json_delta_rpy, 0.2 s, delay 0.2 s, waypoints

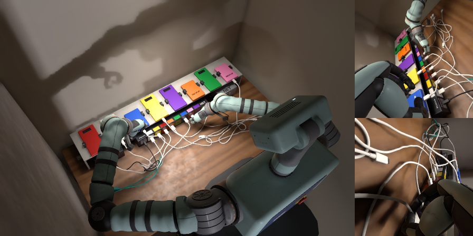R 504 -96 828, 47 0 -88, 0 100 0, 0, tips 15 28 90, 16 43 90, 6 37 60. L 472 228 1043, 9 2 -100, -26 97 0, 9, tips 15 -24 90, 14 -55 92, 5 -36 62. Base. Camera -86 446 2074, 44 -32 -84, -56 -83 2

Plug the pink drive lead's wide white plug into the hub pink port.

{"right": {"position": {"x": 8.9, "y": -1.2, "z": 0.0}, "rotation": {"roll": 0.0, "pitch": -0.1, "yaw": -0.1}, "thumb": {"thumb_x": 2.2, "thumb_y": 18.2, "thumb_z": -9.8}, "index": {"index_x": 2.9, "index_y": -14.0, "index_z": -9.0}, "middle": {"middle_x": 0.0, "middle_y": 0.0, "middle_z": -3.6}}, "left": {"rotation": {"roll": 0.2, "pitch": 0.2, "yaw": -0.2}, "thumb": {"thumb_x": 0.0, "thumb_y": 0.4, "thumb_z": 0.4}, "index": {"index_x": -0.3, "index_y": 0.2, "index_z": 0.0}, "middle": {"middle_x": 0.0, "middle_y": -0.1, "middle_z": 0.2}}, "base": {"forward": 0.3, "left": 0.0, "turn_left": 0.0}}
